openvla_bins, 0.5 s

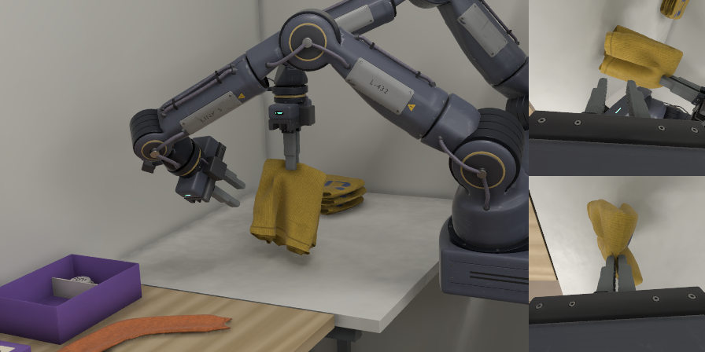R 55 -25 1723, 4 98 21, 41 -20 89, 4. L -55 32 1631, 61 45 65, 26 -89 37, 26. Base. Camera 1362, -5 -97 -23

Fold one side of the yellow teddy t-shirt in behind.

131 123 140 92 125 143 0 128 128 128 128 128 128 61 128 128 128
